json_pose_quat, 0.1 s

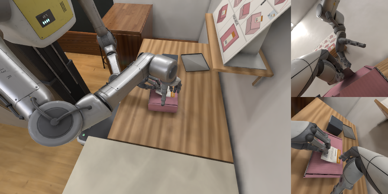R 628 -53 944, 3 -24 -97, 33 92 -22, 104, tips 9 -10 133, 25 111 135, 7 112 136, -12 113 131. L 563 12 917, 86 14 -50, -49 -8 -87, 0, tips 17 -44 134, 25 -57 135, 7 -59 134, -11 -54 131. Base. Camera 642 -453 1478, -18 56 -81, 96 27 -3
{"right": {"position": [0.628, -0.053, 0.944], "rotation": [0.035, 0.164, 0.979, -0.117], "gripper": 0.104, "thumb": [0.009, -0.010, 0.133], "index": [0.025, 0.111, 0.135], "middle": [0.007, 0.112, 0.136], "ring": [-0.012, 0.113, 0.131]}, "left": {"position": [0.563, 0.012, 0.917], "rotation": [0.384, -0.659, 0.560, -0.324], "gripper": 0.000, "thumb": [0.017, -0.044, 0.134], "index": [0.025, -0.057, 0.135], "middle": [0.007, -0.059, 0.134], "ring": [-0.011, -0.054, 0.131]}, "base": [0.000, 0.000, 0.000]}

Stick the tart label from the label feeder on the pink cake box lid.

{"right": {"position": [0.632, -0.037, 0.929], "rotation": [0.054, 0.117, 0.983, -0.134], "index": [0.025, 0.113, 0.135]}, "left": {"position": [0.559, 0.012, 0.910], "rotation": [0.383, -0.659, 0.561, -0.323], "thumb": [0.015, -0.047, 0.132], "index": [0.024, -0.055, 0.134], "middle": [0.006, -0.057, 0.133]}}
